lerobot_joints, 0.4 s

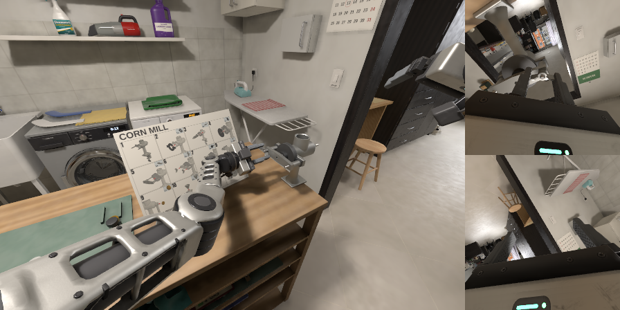R joints 68 38 -26 103 37 -91 51, 596 -270 1264, 88 0 -47, 18 93 33, 110. L joints 64 -21 75 40 27 -68 -143, 714 48 1009, 67 -75 0, 60 54 60, 41. Torso joints 458. Base. Head 14 32. Camera 127 22 1354, 82 20 -53, 24 -97 0
{"right_j1.pos": 68.5, "right_j2.pos": 37.8, "right_j3.pos": -26.4, "right_j4.pos": 103.0, "right_j5.pos": 36.8, "right_j6.pos": -90.7, "right_j7.pos": 50.7, "right_grip.pos": 100, "left_j1.pos": 63.7, "left_j2.pos": -21.2, "left_j3.pos": 74.6, "left_j4.pos": 40.4, "left_j5.pos": 26.7, "left_j6.pos": -67.8, "left_j7.pos": -143.1, "left_grip.pos": 37, "t1.pos": 458.5, "forward.pos": 0.0, "left.pos": 0.0, "turn_left.pos": 0.0, "pan.pos": 14.0, "tilt.pos": 32.0}

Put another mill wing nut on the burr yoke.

{"right_j1.pos": 68.4, "right_j2.pos": 37.8, "right_j3.pos": -26.4, "right_j4.pos": 103.0, "right_j5.pos": 36.8, "right_j6.pos": -90.7, "right_j7.pos": 50.7, "right_grip.pos": 100, "left_j1.pos": 63.7, "left_j2.pos": -21.1, "left_j3.pos": 74.5, "left_j4.pos": 40.3, "left_j5.pos": 26.6, "left_j6.pos": -67.8, "left_j7.pos": -143.1, "left_grip.pos": 51, "t1.pos": 458.5, "forward.pos": 0.0, "left.pos": 0.0, "turn_left.pos": 0.0, "pan.pos": 13.8, "tilt.pos": 32.0}
